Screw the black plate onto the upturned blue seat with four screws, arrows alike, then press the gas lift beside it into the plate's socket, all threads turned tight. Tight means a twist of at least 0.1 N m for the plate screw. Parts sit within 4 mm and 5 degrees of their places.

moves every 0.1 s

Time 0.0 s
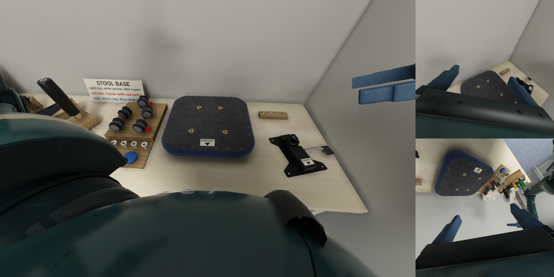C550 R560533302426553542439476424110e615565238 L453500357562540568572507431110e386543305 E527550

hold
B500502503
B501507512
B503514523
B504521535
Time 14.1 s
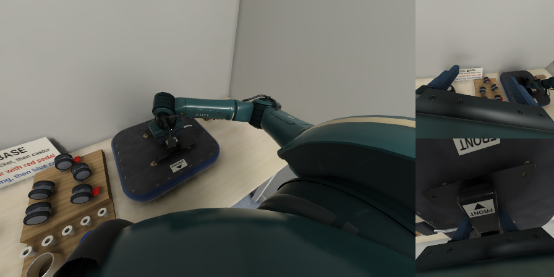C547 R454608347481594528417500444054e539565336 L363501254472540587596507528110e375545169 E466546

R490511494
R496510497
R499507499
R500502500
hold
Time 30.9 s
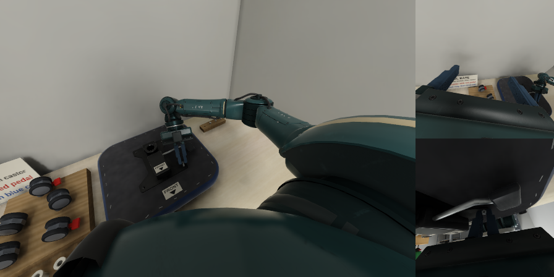C546 R473613321519576437596500530009e535563336 L363501254472540587596507528110e375545169 E466546

hold
hold
R501495499505500501500
R501491498509500503500
R500491498514500504500e514486505
R500494499516500505500
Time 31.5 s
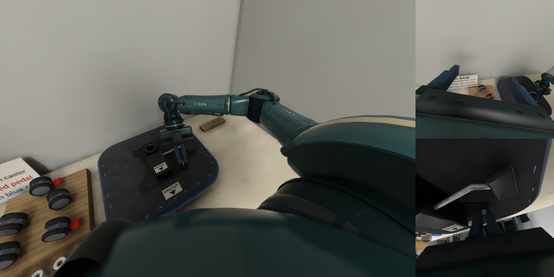C546 R473610320516585450595500530009e539560338 L363501254472540587596507528110e375545169 E466546

R500496499517500505500
R500497498517500506500
R500497498518500506500
R500497499518500505500
R500497499518500505500
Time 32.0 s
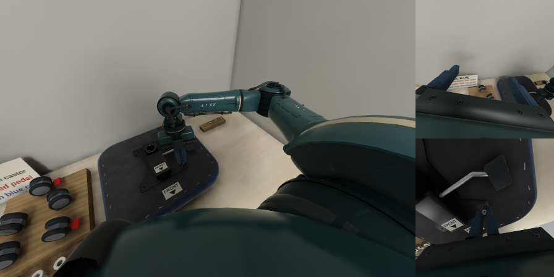C546 R473609320506598480595500530009e545555339 L363501254472540587596507528110e375544169 E466546

R501498499518500505500
R501499499518500505500
R500499499518500505500
R500499499518500505500
R500499498518500505500
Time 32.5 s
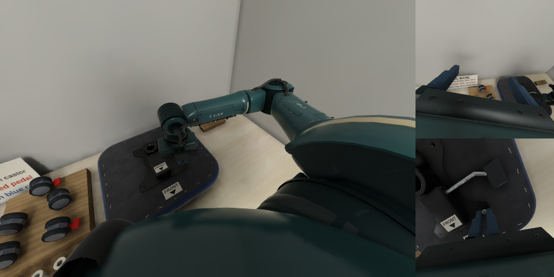C546 R474608319496599513595499530009e546552339 L363501254472540587596507528110e375544169 E466546

R500499498518500506500
R500499498517500506500
R500499499516500505500
R500499499515500504500
R500499499511500503500
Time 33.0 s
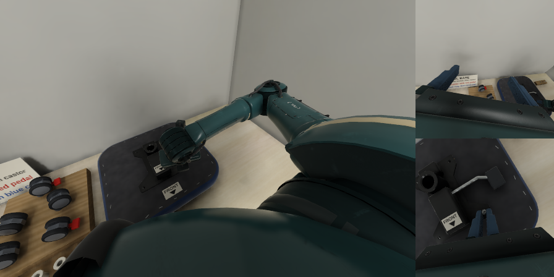C546 R474607318487590541595500530009e543553339 L363501254472540587596507528110e375544169 E466546

R500500499507500502500
R500500500
hold
R500500500500500500500
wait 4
R500505501
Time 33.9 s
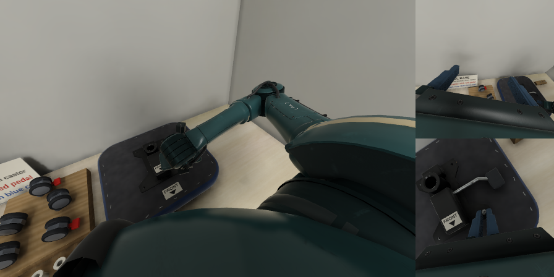C546 R473607318486588545595500530009e541554339 L363501254472540587596507528110e375544169 E466546

R501510501
R501511501
R500509500
R500507500
R500506500
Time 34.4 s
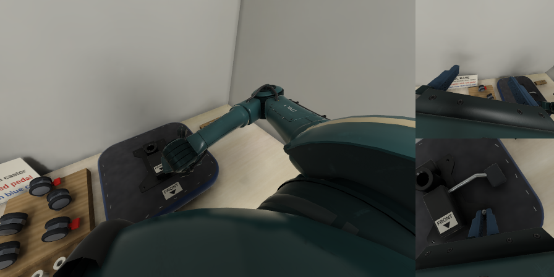C546 R474612318486588545595500530009e542556339 L363501254472540587596507528110e375544169 E466546

hold
hold
R500500500
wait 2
R500502500
R500504500
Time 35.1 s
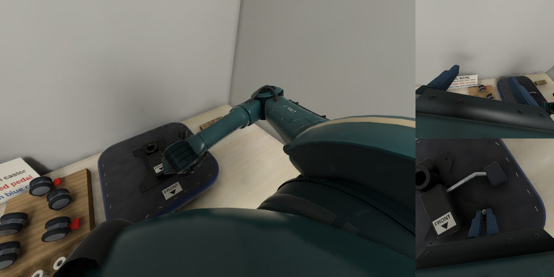C546 R474613318486588545595500530009e542557338 L363501254472540587596507528110e375544169 E466546

hold
R499501500
hold
hold
hold
hold
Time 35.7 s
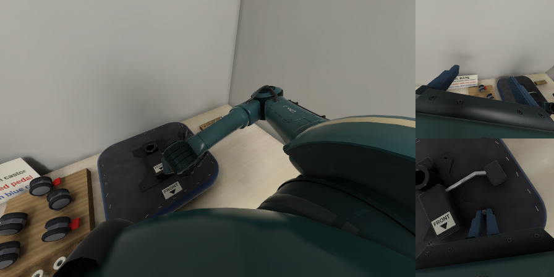C546 R474613318486588545595500530009e542557339 L363501254472540587596507528110e375545169 E466546

R500503500500500500510
R500501501
hold
hold
hold
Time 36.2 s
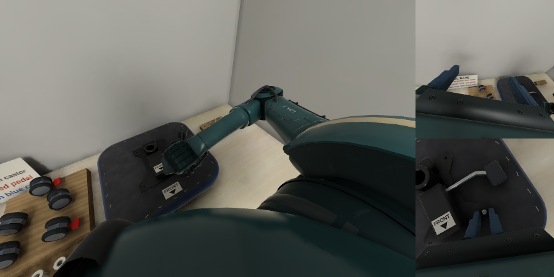C546 R474613318486588545595500530019e542557338 L363501254472540587596507528110e375544169 E466546

R500501500
hold
hold
R500494497
R500486496499501500503
R495481505498502501500
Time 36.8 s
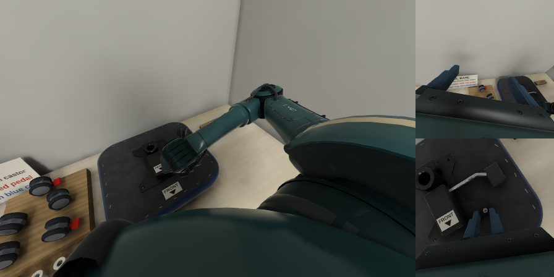C546 R474609317486588544596500529022e541556339 L363501254472540587596507528110e375544169 E466546

R490481517497504501500
R484482530496506501500
R480484539494508501500
R481486543494508501500
R484489543494508502500
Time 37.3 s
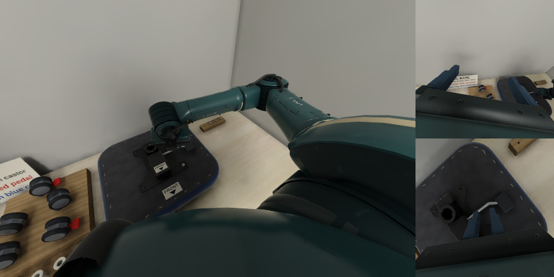C546 R465601335490592538599504517022e542550340 L363501254472540587596507528110e375544169 E466546

R489494540495507502500
R495498538496507501500
R500504541495509500500
R504509546493511501500
R510512548493512501500
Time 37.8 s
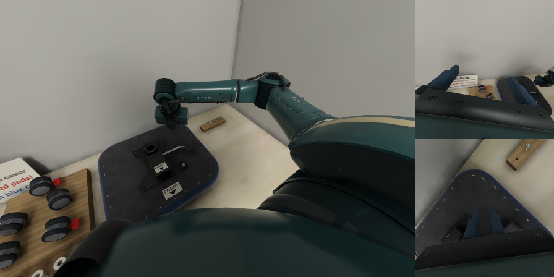C546 R464603358494596529600506499022e542549340 L363501254472540587596507528110e375544169 E466546

R516512547493512501500
R522512544493512500500
R526512540494512500500
R530512534496510500500
R533511530496508500500
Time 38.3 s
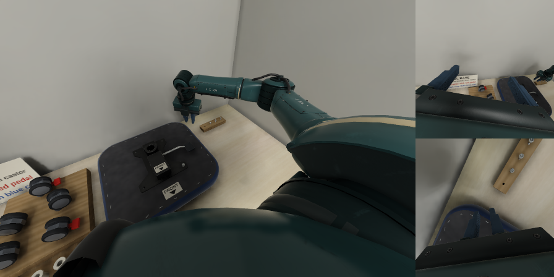C546 R477609379499598519597505478022e546550340 L363501254472540587596507528110e375544169 E466546

R538512527496508499500
R541513525496509499500
R541513522496509499500
R537511521496508499500
R527509515497505499500
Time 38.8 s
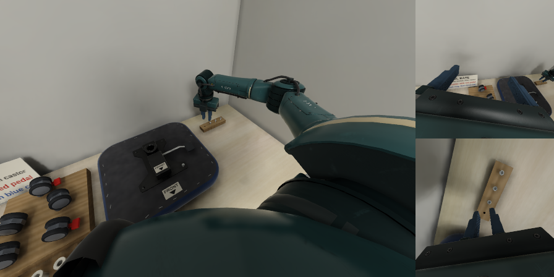C546 R497615392503599511593501464022e553552339 L363501254472540587596507528110e375544169 E466546

R517505510498503499500
R508502505
R502500502500501500500
hold
hold
hold
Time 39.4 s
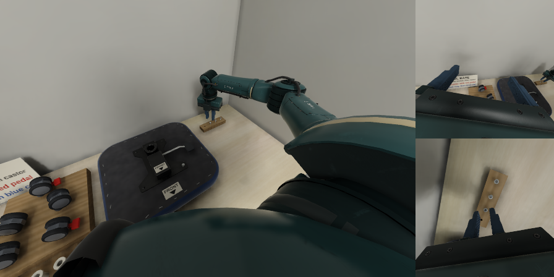C546 R500616394504599510592500461022e553552338 L363501254472540587596507528110e375544169 E466546

R501509500
R501517501
R501520501
R500515501
R500508501
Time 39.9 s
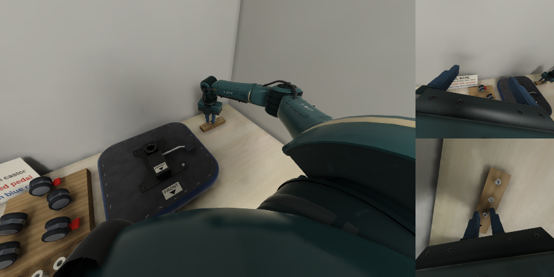C546 R500623394504599509592500461022e552555338 L363501254472540587596507528110e375544169 E466546

hold
R501501500
R500500500500500500478
R500500500
hold
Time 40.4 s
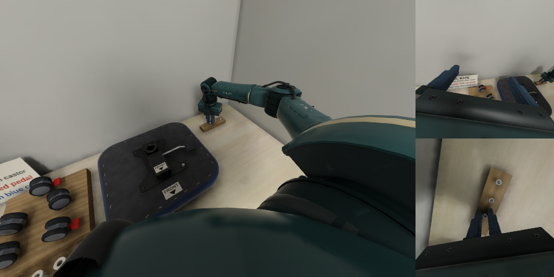C546 R500624394504599510592500461010e552555338 L363501254472540587596507528110e375544169 E466546

hold
hold
hold
R500490500
R499481499
R495477495
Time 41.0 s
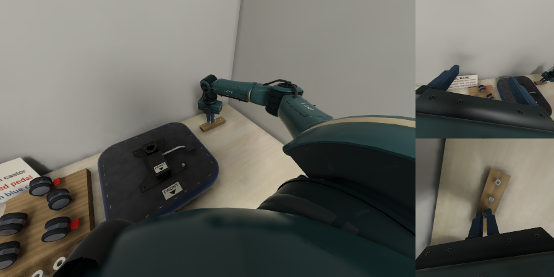C546 R500620394504599510592500461009e553553338 L363501254472540587596507528110e375544169 E466546

R487479490500497500500
R474479481499488500500
R462479472499478500500
R455480465499474500500
R452482463499474500500
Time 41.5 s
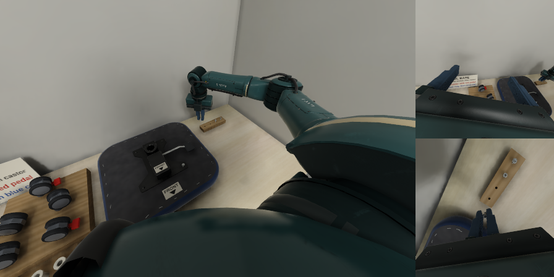C546 R485609383501600510599500487009e550550339 L363501254472540587596507528110e375544169 E466546

R449487461500474500500
R448492461500474500500
R448496461500473500500
R450500462500473500500
R454504465500476500500
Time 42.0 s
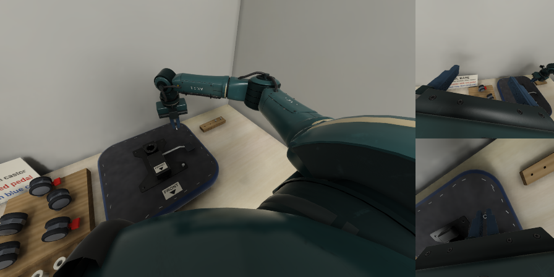C546 R458605362497600509594500535009e534549339 L363501254472540587596507528110e375544169 E466546

R461505470500481501500
R472505478501487501500
R482505486501492500500
R491503493500496500500
hold
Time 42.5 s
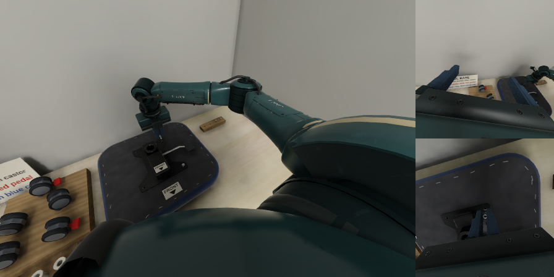C546 R445607351495599509583500555009e523550337 L363501254472540587596507528110e375544169 E466546

hold
hold
hold
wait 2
R500505502
R500510502
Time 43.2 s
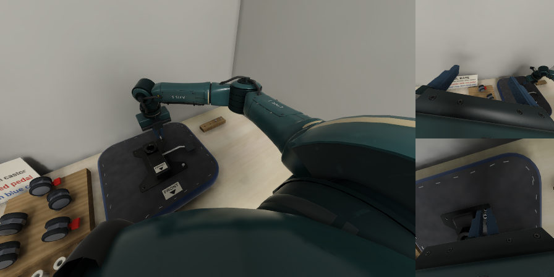C546 R445609352494599509583500555009e523551337 L363501254472540587596507528110e375544169 E466546

R499511502
R499508501
R500506500
R500505500
R500504500
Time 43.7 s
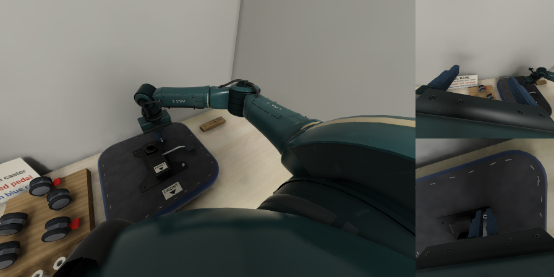C546 R445612352494599509583500555009e523553337 L363501254472540587596507528110e375544169 E466546

R500502500
hold
hold
R500502500
R500505500
R500505500
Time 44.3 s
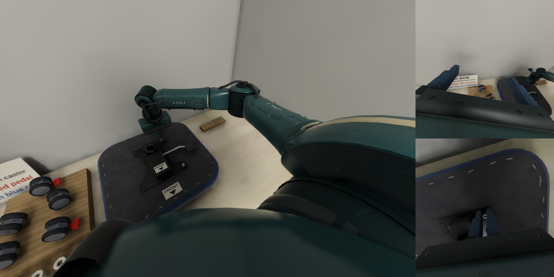C546 R445614352494599509583500555009e523553337 L363501254472540587596507528110e375544169 E466546

hold
hold
hold
hold
R500500500
R500501500
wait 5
R500500500500500500510
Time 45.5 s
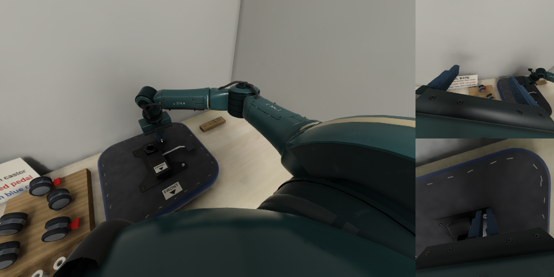C546 R445614352494599509583500555009e522554337 L363501254472540587596507528110e375544169 E466546

R500499500
hold
hold
hold
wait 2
R502491500
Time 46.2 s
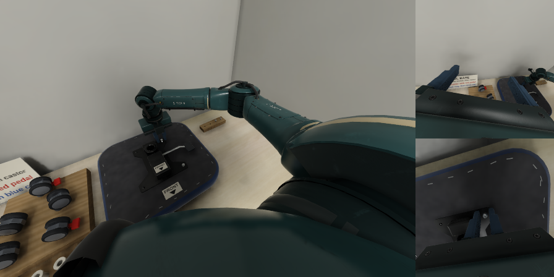C546 R445614352494599509583500555019e523553337 L363501254472540587596507528110e375544169 E466546

R505484502500501500503
R514484508500505500500
R524490517500510500500
R537495527499517500500
R547498535499522500500
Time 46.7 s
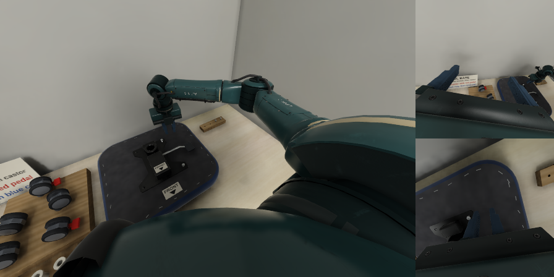C546 R457608361496599509592500539022e531550339 L363501254472540587596507528110e375544169 E466546

R552500539499524500500
R553501539499524500500
R553504539500524500500
R553507540500524499500
R553511540500524499500
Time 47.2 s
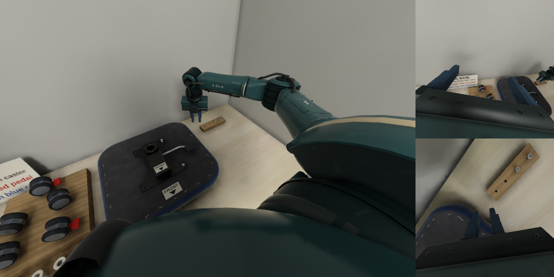C546 R485610382500600509600500495022e549550339 L363501254472540587596507528110e375545169 E466546

R551514538500523500500
R547514534501521500500
R540511530501518500500
R529508522501513500500
R518506514501509500500
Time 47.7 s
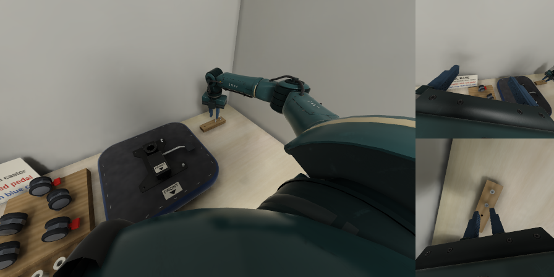C546 R506616397503600509593500464022e556551338 L363501254472540587596507528110e375545169 E466546

R509503507
hold
hold
hold
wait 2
R500508501
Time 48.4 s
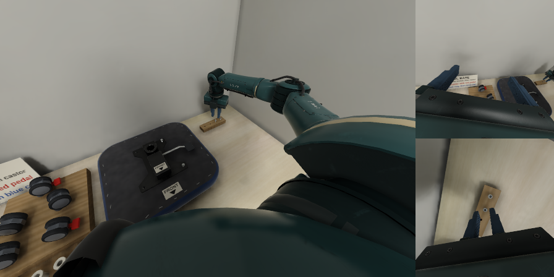C546 R507616399504599510592500462022e556552338 L363501254472540587596507528110e375544169 E466546

R500517501
R501519501
R501515501
R500508501
hold
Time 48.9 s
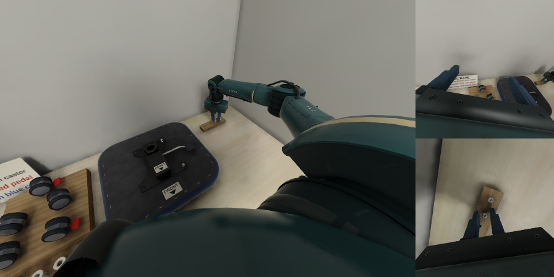C546 R508624399504599510592500462022e554555338 L363501254472540587596507528110e375544169 E466546

hold
R500500500500500500477
hold
hold
hold
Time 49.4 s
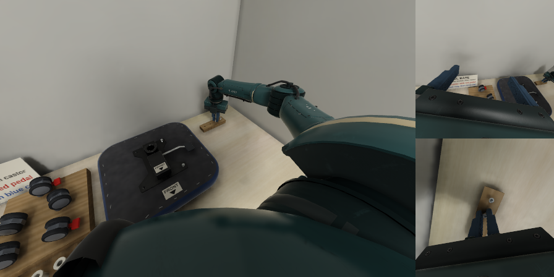C546 R508624399504599510592500462010e554555338 L363501254472540587596507528110e375544169 E466546

hold
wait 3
R500490500
R499481499
R495478496
R488480491500499499500
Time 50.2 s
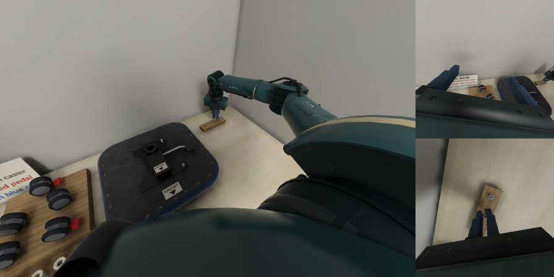C546 R507618398503599510592501462009e555552338 L363501254472540587596507528110e375544169 E466546

R477483483499493499500
R466484476499487500500
R460485471499485500500
R458485469500485500500
R457486468499486500500
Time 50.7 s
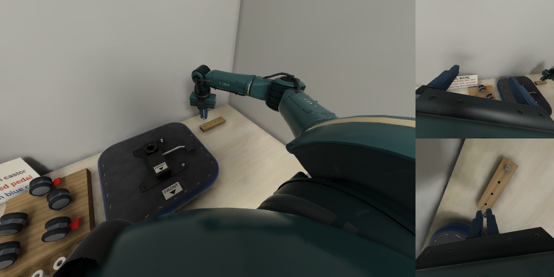C546 R489609386502599510598500482009e551550339 L363501254472540587596507528110e375544169 E466546

R457487468499486500500
R456488467499486500500
R456489467500485500500
R456490468500485501500
R456491468500486501500
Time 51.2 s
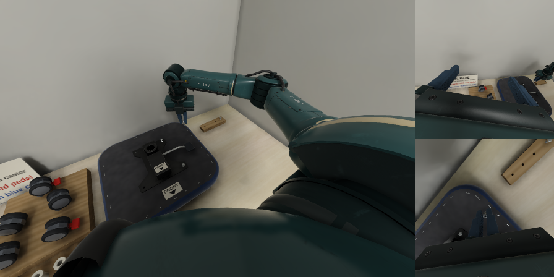C546 R466603369499600510600500508009e539548340 L363501254472540587596507528110e375544169 E466546

R456491468500486500500
R455492467500485500500
R455494467500485500500
R456497467500485500500
R456501468500485501500
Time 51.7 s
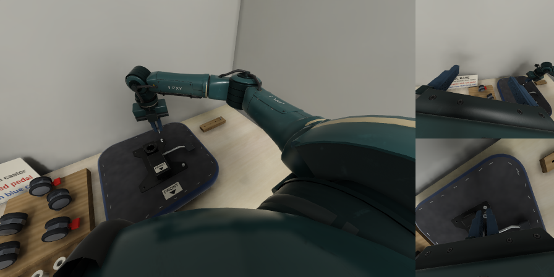C546 R443599351497600509594500534009e519547337 L363501254472540587596507528110e375544169 E466546

R456506468500486501500
R460512471501487501500
R465516475501489500500
R475515482501492500500
R485512489500495500500
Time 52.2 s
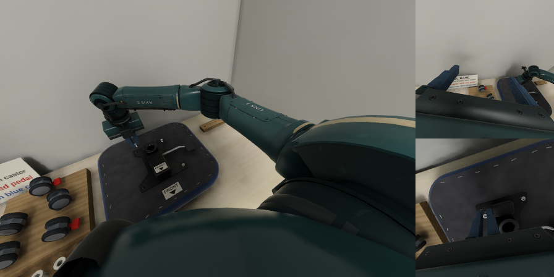C546 R424605337495599509584500554009e502549329 L363501254472540587596507528110e375544169 E466546

R494507495
R498503498
hold
hold
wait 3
R500505502
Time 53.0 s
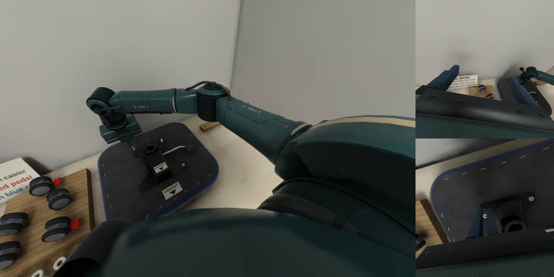C546 R422607336494599509583500555009e500550328 L363501254472540587596507528110e375544169 E466546

R500510503
R500511502
R499508501
R499507500
R500507500
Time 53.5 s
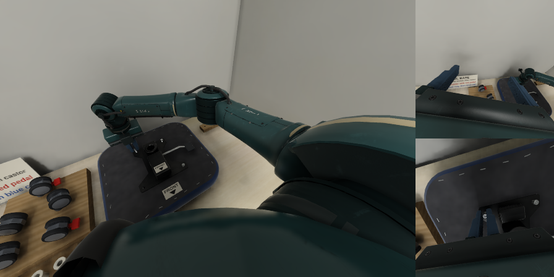C546 R422612336494599509583500555009e500552327 L363501254472540587596507528110e375544169 E466546

hold
hold
hold
R500503499
R500505499
R500505500
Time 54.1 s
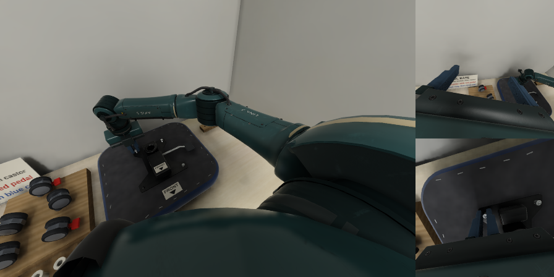C546 R422614336494599509583500555010e500553327 L363501254472540587596507528110e375544169 E466546

hold
R500500500
hold
hold
R500499500500500500510
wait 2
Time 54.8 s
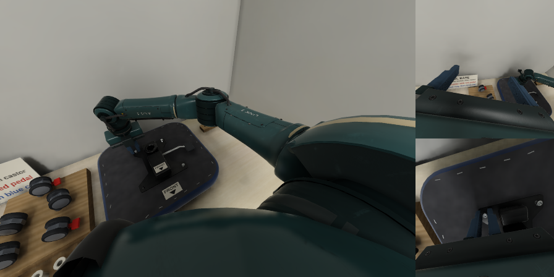C546 R422614336494599508583500555018e500553327 L363501254472540587596507528110e375544169 E466546

hold
hold
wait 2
R501490500
R505480501500500500503
R515475509500504500500
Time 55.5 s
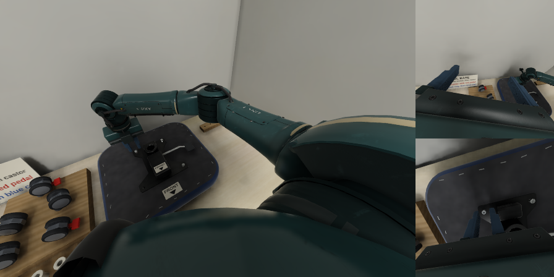C546 R423608337494599509584500555022e501551328 L363501254472540587596507528110e375544169 E466546

R526478517500508500500
R536481525500511500500
R541486529499513500500
R544493532499513500500
R545500533499513500500
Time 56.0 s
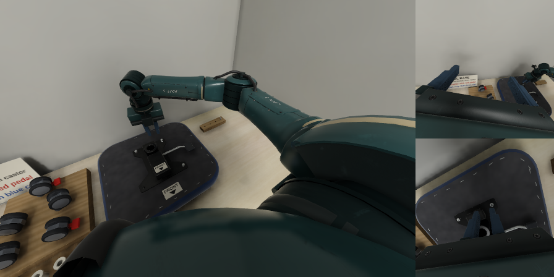C546 R443601351496599509593501536022e519547337 L363501254472540587596507528110e375545169 E466546

R545506533499513499500
R544508533500514499500
R544509532500514500500
R545510532500514500500
R545510532500514499500
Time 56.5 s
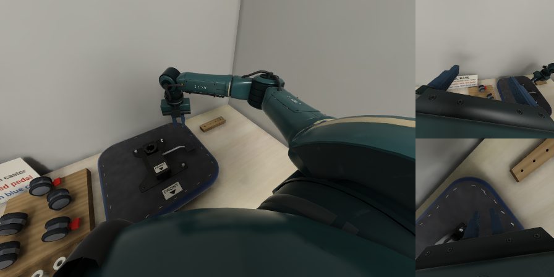C546 R467606368499600509599500511022e538548340 L363501254472540587596507528110e375545169 E466546

R544510532500513499500
R544510533500513500500
R544510533500513500500
R544510532500514500500
R544510532501514500500
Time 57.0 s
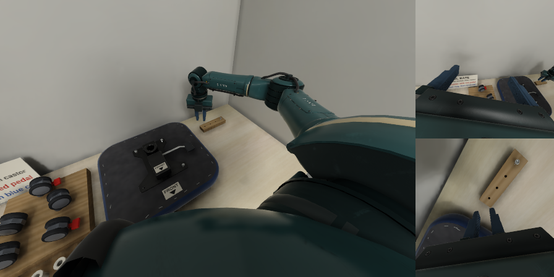C546 R490611386501600509599500486022e551550339 L363501254472540587596507528110e375545169 E466546

R544510532501513500500
R544510531501513500500
R541509530500512500500
R537508527500511500500
R527506520501509500500
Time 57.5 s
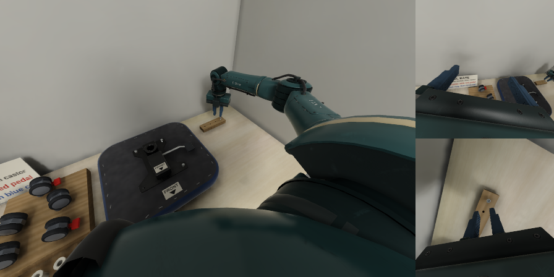C546 R512616401503600509594500465022e557551338 L363501254472540587596507528110e375544169 E466546

R518504512501506499500
R508501506
R502500502
R500500500
hold
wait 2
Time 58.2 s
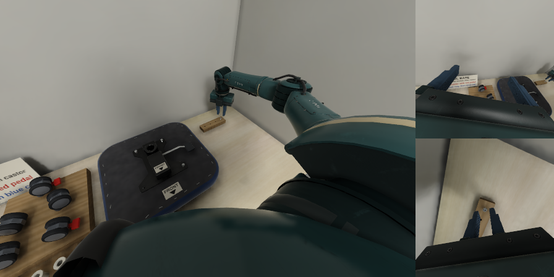C546 R515616404504599510592500462022e557551338 L363501254472540587596507528110e375544169 E466546

R500509501
R501517502
R501519502
R500514501
R500508500
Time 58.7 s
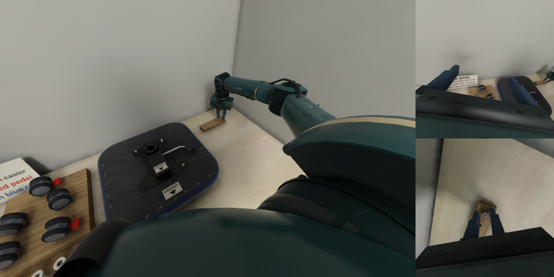C546 R515623404504599510592500462022e555554338 L363501254472540587596507528110e375544169 E466546

hold
hold
R500500500500500500477
hold
hold
